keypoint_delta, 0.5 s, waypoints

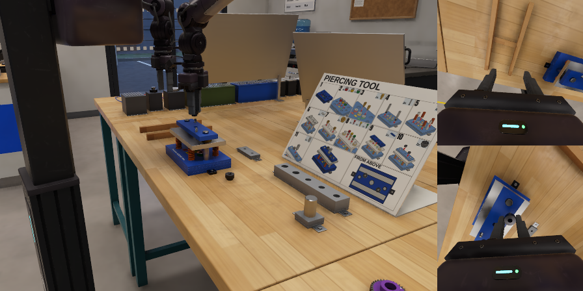R -79 250 1073, 0 100 0, 45 0 89, 25. L -202 214 1286, 1 100 0, 59 0 -81, 60. Base. Camera 403, 0 33 94, 100 1 0

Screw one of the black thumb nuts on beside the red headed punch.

R501500498507499513494499488 L501500499 B500500500
